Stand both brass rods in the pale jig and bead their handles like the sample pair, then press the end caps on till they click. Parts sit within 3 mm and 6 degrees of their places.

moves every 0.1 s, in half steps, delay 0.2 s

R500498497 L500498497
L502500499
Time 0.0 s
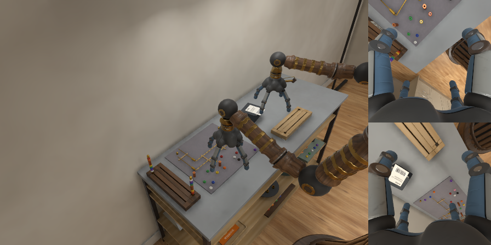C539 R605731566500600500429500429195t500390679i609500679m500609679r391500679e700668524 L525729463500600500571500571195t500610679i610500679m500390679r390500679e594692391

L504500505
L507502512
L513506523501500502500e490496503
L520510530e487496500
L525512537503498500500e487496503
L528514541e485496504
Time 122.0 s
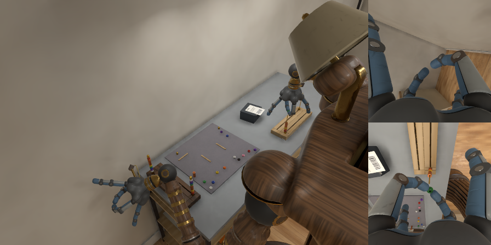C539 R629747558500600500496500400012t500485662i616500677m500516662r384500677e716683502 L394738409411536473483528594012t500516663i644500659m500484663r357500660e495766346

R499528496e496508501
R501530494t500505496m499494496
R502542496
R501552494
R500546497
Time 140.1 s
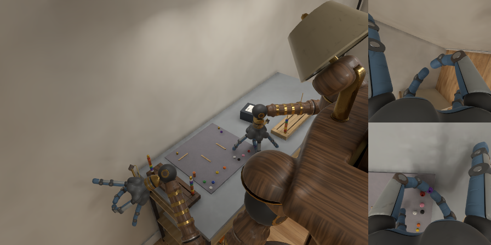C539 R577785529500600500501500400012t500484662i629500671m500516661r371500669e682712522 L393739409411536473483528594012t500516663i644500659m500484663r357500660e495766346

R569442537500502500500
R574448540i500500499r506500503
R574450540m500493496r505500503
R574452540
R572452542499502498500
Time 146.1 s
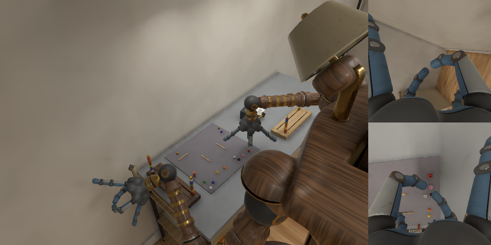C539 R564772526501600500486500401024t500478662i644500660m500521663r357500660e669707531 L393739409411536473483528594012t500516663i644500659m500484663r357500660e496766346

R426532460500504503500
R445524467
R466514481
R487506490
hold
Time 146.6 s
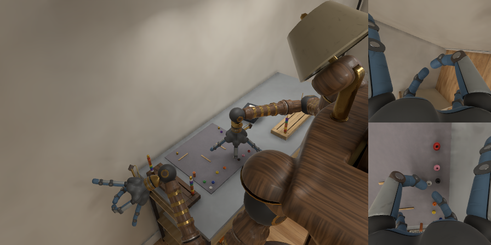C539 R544782516501600500483500401024t500478662i644500660m500521663r357500660e647716534 L393739409411536473483528594012t500516663i644500659m500484663r357500660e496766346

hold
hold
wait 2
R500498500
hold
hold
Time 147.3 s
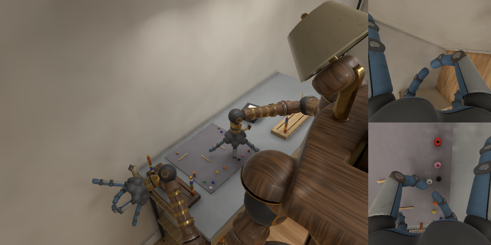C539 R543782516500600500483500401024t500478662i644500660m500521663r357500660e646717534 L393739409411536473483528594012t500516663i644500659m500484663r357500660e496766346

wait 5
R502502499
R502512499500502500500
R502522499
R502534496
R502542496
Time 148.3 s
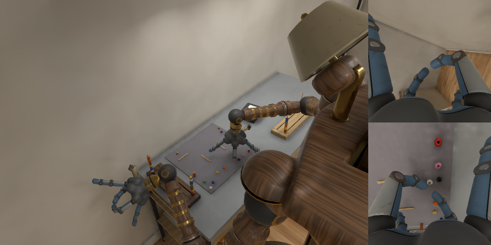C539 R543783516500600500483500402024t500478662i644500660m500521663r357500660e646718533 L393739409411536473483528594012t500516663i644500659m500484663r357500660e496766346

R502536499
R502524499
R500510497
R502502499
R502500499t500500501
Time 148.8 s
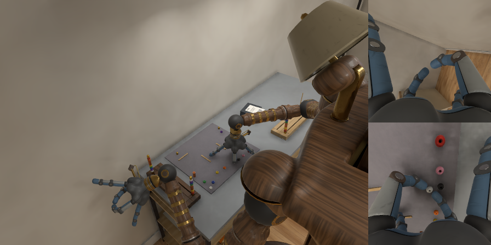C539 R543793516500600500482500402024t500478662i644500660m500521663r357500660e646721531 L393739409411536473483528594012t500516663i644500659m500484663r357500660e496766346

Rm500501501
Rt500502501i502500498m500498501r497500497
Rt500505500m500496500
Rm500495500
Rt500505500m500495500
Rt500504500m500495500
Rt500501499m500498498r497500497
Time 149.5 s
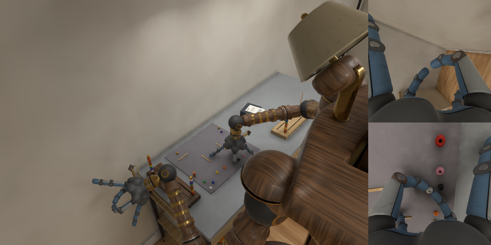C539 R543793516500600500482500402016t500483662i642500661m500518663r358500661e646721531 L393739409411536473483528594012t500516663i644500659m500484663r357500660e496766346

Rt500502497i501500499m500496496r499500499
Rt500504496i496500503m500493494r504500503
Ri493500506r507500505
Ri492500506r508500506
R502496499i494500504r507500505
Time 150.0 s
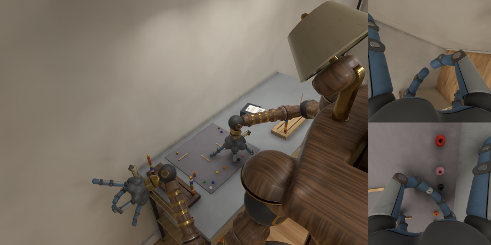C539 R543793516500600500482500402013t500484662i640500663m500516662r360500663e646722531 L393739409411536473483528594012t500516663i644500659m500484663r357500660e496766346

R503480497r506500504
R504460499500500497500i495500503
R512434506i494500504e499466521
R527418511i494500504r497500498
R553428524499498498500
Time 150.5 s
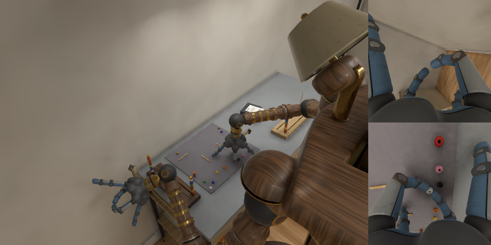C539 R544789516499600500482500402012t500484662i630500670m500516661r374500673e647720532 L393739409411536473483528594012t500516663i644500659m500484663r357500660e496766346

R576446536499496498500
R589456543500496500500
R592462544500496500500
R591464542499496498500
R589464543499496498500
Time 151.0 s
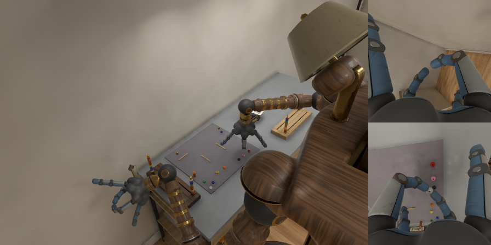C539 R559771524500600501485500401012t500484662i624500674m500516661r375500674e663709533 L393738409411536473483528594012t500516663i644500659m500484663r357500660e496766346

R588464545500496497500
R589464543500496497500
R589464543500496500500
R589462543500496500500
R590462541500496497500
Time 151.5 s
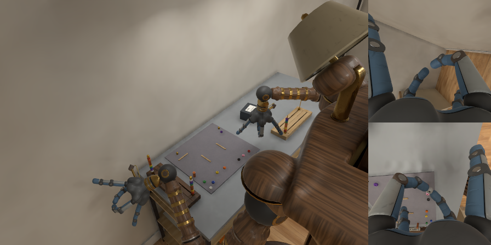C539 R585762536500600500489500401012t500484662i624500674m500516661r375500674e688699524 L393738409411536473483528594012t500516663i644500659m500484663r357500660e495766346

R588464542500496497500e559458462
R588464545500496500500e558458458
R588464542500496500500e550466457
R586464539502496499500e543470460
R579468537502496499500
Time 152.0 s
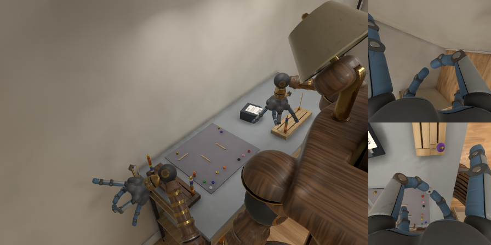C539 R610752549500600500493500400012t500484662i624500674m500516661r375500674e707689511 L393738409411536473483528594012t500516663i644500659m500484663r357500660e495766346

R560474529
R538482518
R518492506
R506496501
hold
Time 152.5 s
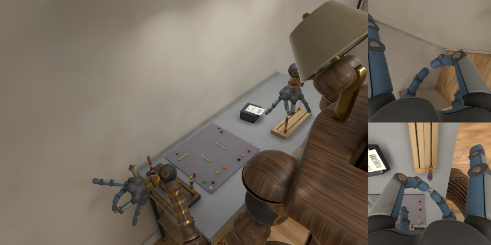C539 R629744558500600500496500400012t500484662i624500674m500516661r375500674e716683502 L394738409411536473483528594012t500516663i644500659m500484663r357500660e495766346

hold
hold
hold
R499498496
hold
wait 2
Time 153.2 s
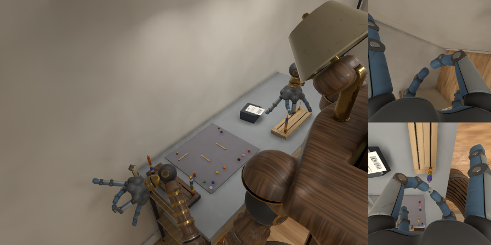C539 R629744558500600500496500400012t500484662i624500674m500516661r375500674e717683502 L394738409411536473483528594012t500516663i644500659m500484663r357500660e495766346

R500516497500498500500
R500534497
R500536497
R500530497
R499530496
R499530496i501500499m500494497
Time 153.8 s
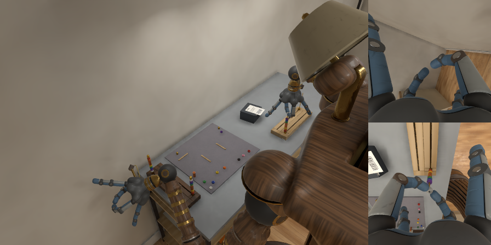C539 R629750558500600500497500400012t500484662i624500674m500516661r375500674e716686501 L394738409411536473483528594012t500516663i644500659m500484663r357500660e495766346

R499518496
hold
Ri498500501
R500496497
Rt500505497i496500502
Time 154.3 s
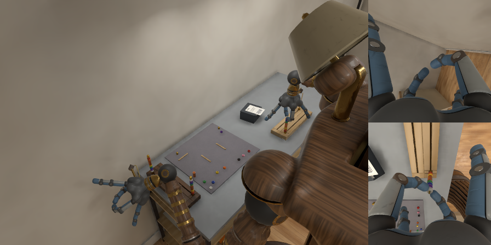C539 R629757558500600500497500400012t500484662i625500673m500516662r375500674e716690500 L394738409411536473483528594012t500516663i644500659m500484663r357500660e495766346

hold
Rt500502499i499500500m500497498r498500499
Rt500499500i502500499m500499500r499500500
Rm500501500
Rt500498500m500502500
Rt500498499m500502499
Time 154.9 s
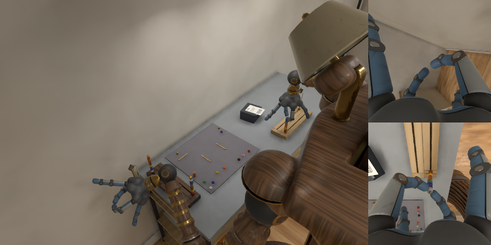C539 R629756558500600500497500400013t500484662i621500675m500516663r374500673e716690500 L394738409411536473483528594012t500516663i644500659m500484663r357500660e495766346

Rt500497499i501500499m500503499r498500499
Rt500497500i505500497m500503500r495500496
Ri513500491r487500491
R500488497i516500489m500502501r486500490
R500468497t500499501i515500489r488500491e499480508
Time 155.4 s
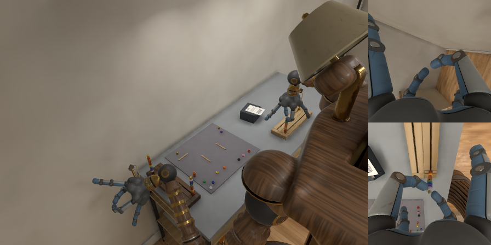C539 R629756558500600500497500400020t500480662i624500673m500520662r374500673e716690500 L394738409411536473483528594012t500516663i644500659m500484663r357500660e495766346

R490448490500504500500i511500492r492500494e497468515
R474434477500510500500i507500495r495500496
R454450460500516500500r495500496
R432488445500524500500i501500499r496500496
R420516436499530498500i501500499r497500497
